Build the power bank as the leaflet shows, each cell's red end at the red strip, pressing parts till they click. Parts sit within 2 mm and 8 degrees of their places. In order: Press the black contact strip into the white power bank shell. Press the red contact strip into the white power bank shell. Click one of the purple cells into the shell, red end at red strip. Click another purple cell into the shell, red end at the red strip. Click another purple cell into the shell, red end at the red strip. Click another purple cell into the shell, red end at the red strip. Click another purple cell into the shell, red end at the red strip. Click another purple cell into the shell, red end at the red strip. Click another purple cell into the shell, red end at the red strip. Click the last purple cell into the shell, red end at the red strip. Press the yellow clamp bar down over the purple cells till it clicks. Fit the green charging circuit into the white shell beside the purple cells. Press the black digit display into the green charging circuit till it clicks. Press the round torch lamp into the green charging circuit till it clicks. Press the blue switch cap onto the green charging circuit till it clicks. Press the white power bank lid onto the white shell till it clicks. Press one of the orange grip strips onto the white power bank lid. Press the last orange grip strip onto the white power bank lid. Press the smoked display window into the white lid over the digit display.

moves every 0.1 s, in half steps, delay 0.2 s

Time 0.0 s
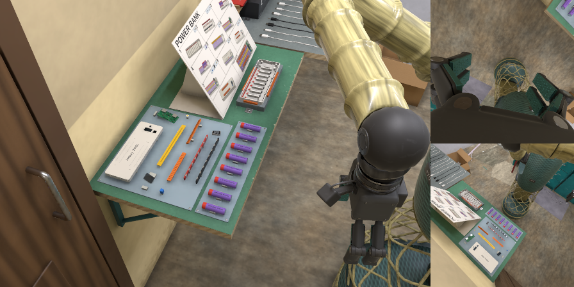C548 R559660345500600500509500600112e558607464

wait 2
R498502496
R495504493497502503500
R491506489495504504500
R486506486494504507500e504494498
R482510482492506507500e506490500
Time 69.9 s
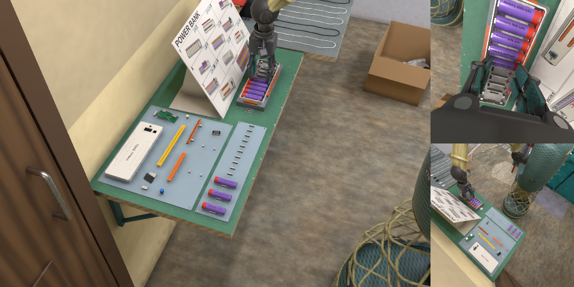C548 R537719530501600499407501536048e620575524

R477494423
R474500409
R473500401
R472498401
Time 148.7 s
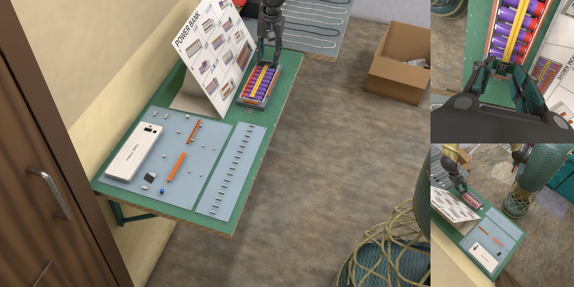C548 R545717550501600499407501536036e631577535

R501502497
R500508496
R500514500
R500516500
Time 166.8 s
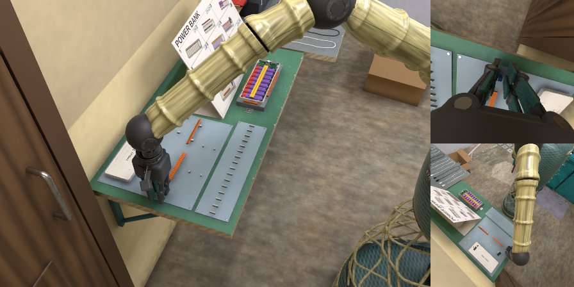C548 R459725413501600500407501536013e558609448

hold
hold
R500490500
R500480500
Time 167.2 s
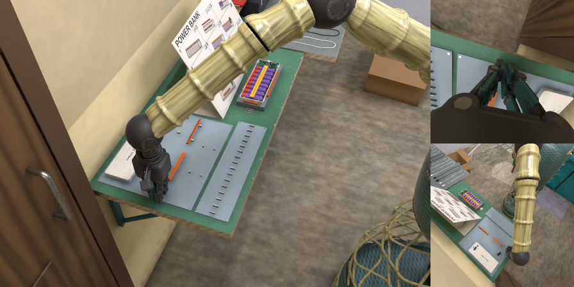C548 R459725413501600500407501536008e558609448

R504464505
R510454513
R525456535
R542468561
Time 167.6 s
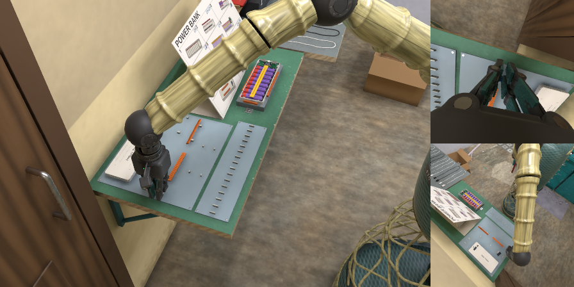C548 R459721414501600500407501536008e559606448

R552482578
R557494587
R560500588
R559500586
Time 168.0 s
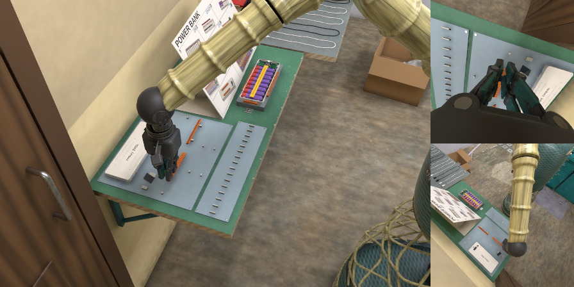C548 R467714425500600500407500536008e566596457

R559498586
R557498587
R558500589
R560500588
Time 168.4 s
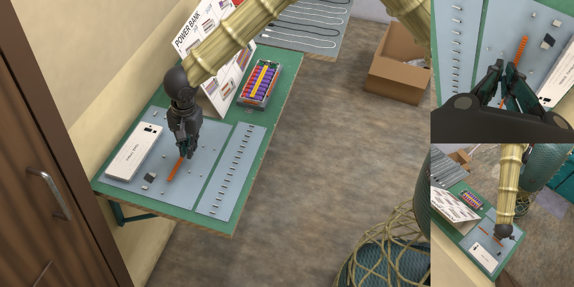C548 R480714444500600500407500536008e575586470

R560498588
R559498586
R557500587
R557500587
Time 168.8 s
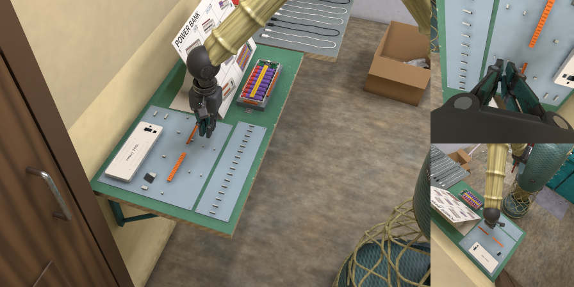C548 R494714463500600500407500536008e584580483

R559500586
R560498588
R560498588
R557500587
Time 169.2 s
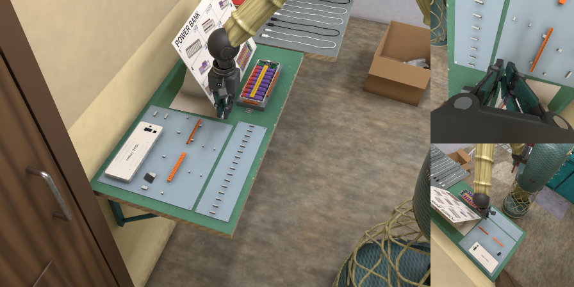C548 R507714482501600500407501536008e595575496

R557500587
R559498586
R559498586
R559498586
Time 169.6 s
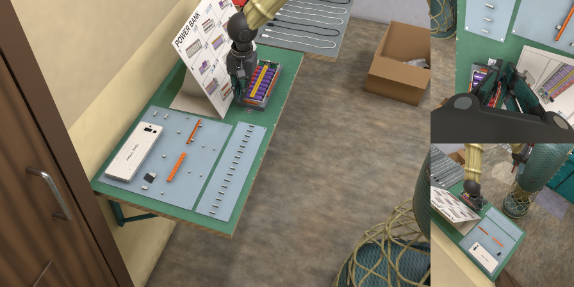C548 R520714502501600499407501536008e606573509

R559500586
R559500586
R556498583
R552498578
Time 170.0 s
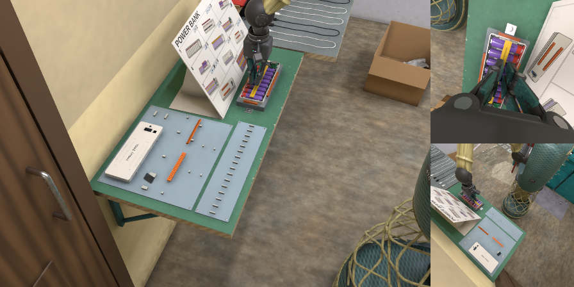C548 R531714518501600499407501535008e619572520

R544500564
R536504550
R523506536
R514508523
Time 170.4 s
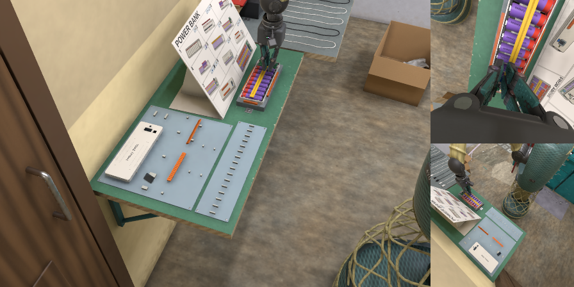C548 R544714537501600499406501535008e631573529

hold
R501500502
hold
hold
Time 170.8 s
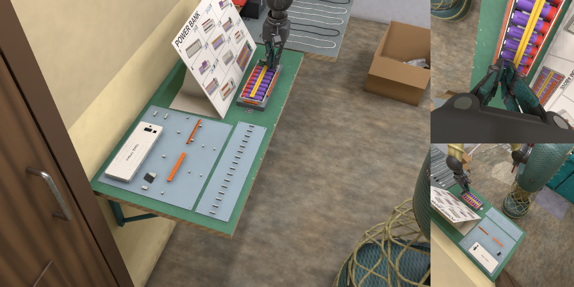C548 R548716543501600499407501535008e633574532

R501506497
R501510497
R499512498
R499512498
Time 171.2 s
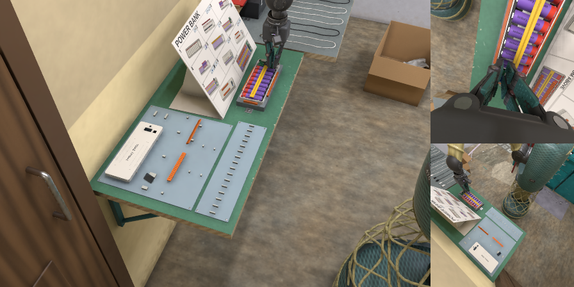C548 R548716543501600500407501535008e633574532

R499508498
R500504500
R502502499
R501500497500500500507
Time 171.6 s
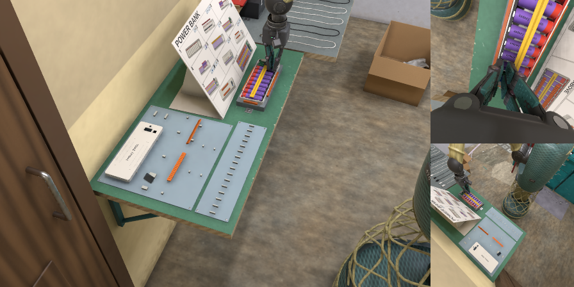C548 R548719542501600500407501536008e631575532

hold
hold
hold
hold
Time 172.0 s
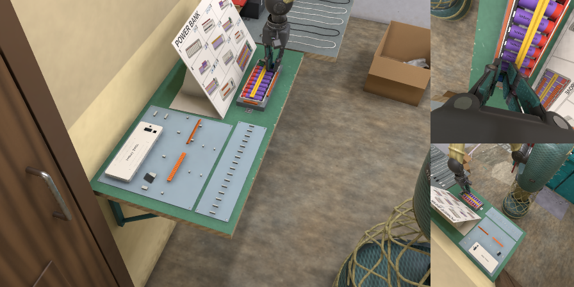C548 R548719542501600500407501535015e631575532

R500500500
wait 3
R499490498
R500484500500500500485
R500486500
hold
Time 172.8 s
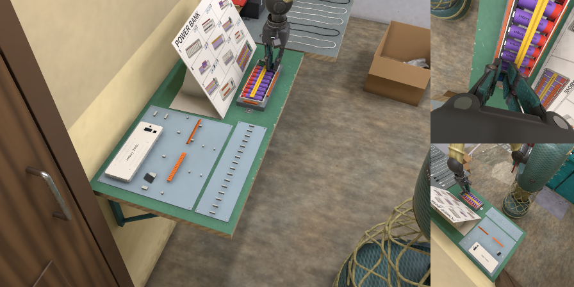C548 R548718542501600499407501535015e631574532

hold
hold
R502504499
R502510499
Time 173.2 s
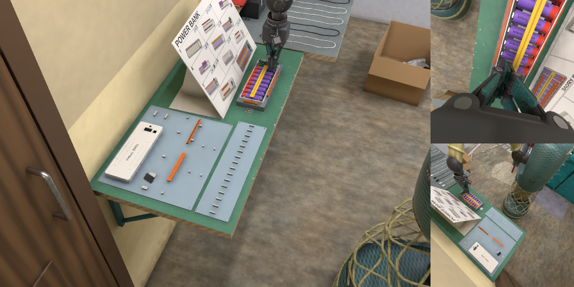C548 R548717543501600499407501535000e632574532

R499514498
R499514498
R499514498
R500520500498502501500
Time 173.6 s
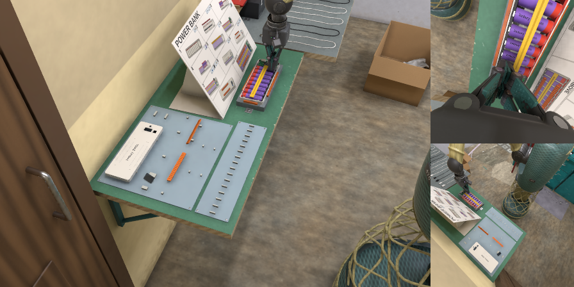C548 R548719542501600500407501535000e631575532

R500522500
R500520500498500501500
hold
hold
